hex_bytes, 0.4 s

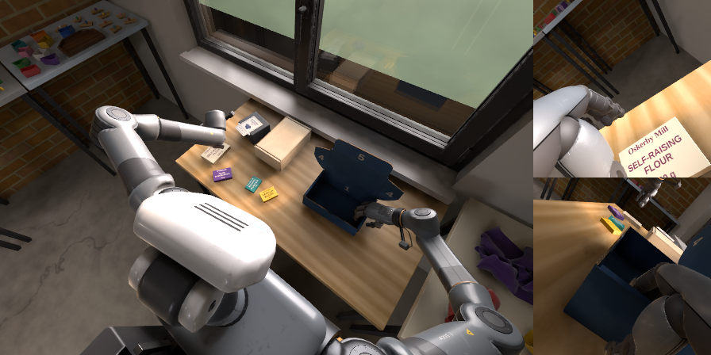R 308 913 339, -19 98 11, -78 -22 59, 29, tips 16 24 123, 26 70 124, 6 70 124, -15 70 121. L -314 834 708, 0 100 0, 83 0 -56, 96, tips 17 13 122, 29 -105 124, 6 -107 125, -18 -107 121. Base. Camera 1672, -6 85 52, 100 7 0

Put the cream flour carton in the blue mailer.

80E8705DA800800800A7580C7F17FF7FE819800800819800802819800800800800800800800017800800800800800800800800800800800800800800800
